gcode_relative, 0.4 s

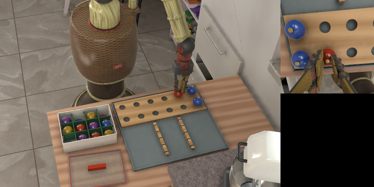R 536 192 79, 0 0 -100, -19 -98 0, 19. Base. Camera 1717 -641 1557, -61 31 -73, 43 90 3

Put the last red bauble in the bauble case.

G91 G1 X-0.3 Y-0.2 Z0.0 A0.3 B-0.3 C0.0 S9.5
